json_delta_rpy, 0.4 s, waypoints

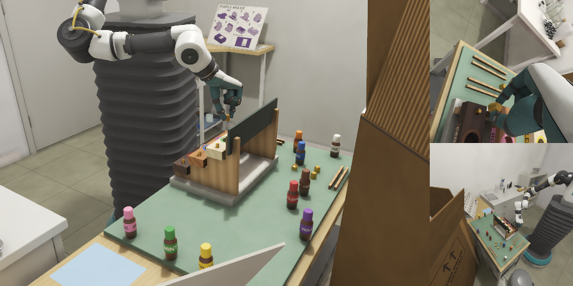R 390 -338 131, 18 -12 -98, 55 84 0, 3, tips 16 35 124, 16 60 125, 7 45 63, -10 43 56, -22 42 51. Base. Camera 648 -1280 513, -27 86 -43, 95 30 0

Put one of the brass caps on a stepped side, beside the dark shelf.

{"arm": {"position": {"x": -3.1, "y": -5.1, "z": -6.5}, "rotation": {"roll": 0.2, "pitch": 0.1, "yaw": 1.1}, "grip": 0.00, "thumb": {"thumb_x": 1.2, "thumb_y": 10.5, "thumb_z": -3.5}, "index": {"index_x": 1.5, "index_y": -10.1, "index_z": -3.4}, "middle": {"middle_x": -0.1, "middle_y": -0.5, "middle_z": 0.3}, "ring": {"ring_x": -0.1, "ring_y": 0.2, "ring_z": -0.2}, "little": {"little_x": 0.4, "little_y": 0.0, "little_z": 0.1}}, "base": {"forward": 0.0, "left": -0.1, "turn_left": 0.0}}
